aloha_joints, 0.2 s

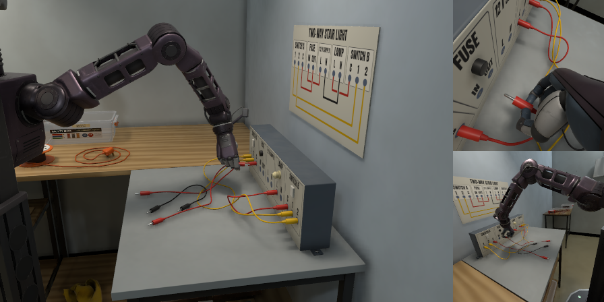R joints -30 129 -31 90 -61 46 -10, 317 -587 878, 41 -23 -89, -91 -17 -38, 2, tips 15 28 90, 16 47 92, 6 38 53, -9 35 47, -18 35 43. Torso joints 601. Base. Camera -782 -731 1309, 93 15 -32, 16 -99 0
[-0.520, 2.246, -0.538, 1.577, -1.063, 0.806, -0.170, 0.02, 0.015, 0.028, 0.090, 0.016, 0.047, 0.092, 0.006, 0.038, 0.053, -0.009, 0.035, 0.047, -0.018, 0.035, 0.043, 0.601, 0.000, 0.000, 0.000]

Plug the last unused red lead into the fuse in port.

[-0.529, 2.188, -0.524, 1.531, -1.114, 0.764, -0.267, 0.00, 0.017, 0.044, 0.081, 0.019, 0.032, 0.081, 0.006, 0.038, 0.053, -0.009, 0.035, 0.047, -0.018, 0.035, 0.042, 0.601, 0.000, 0.000, 0.000]
